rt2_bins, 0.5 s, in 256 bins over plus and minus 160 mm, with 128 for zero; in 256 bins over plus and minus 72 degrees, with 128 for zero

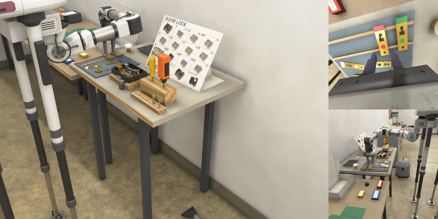R 657 296 936, -1 0 -100, 100 3 -1, 38. Base. Camera -283 -1424 1691, 53 68 -51, 79 -62 0

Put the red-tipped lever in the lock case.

0 130 127 116 128 128 128 168 128 128 128
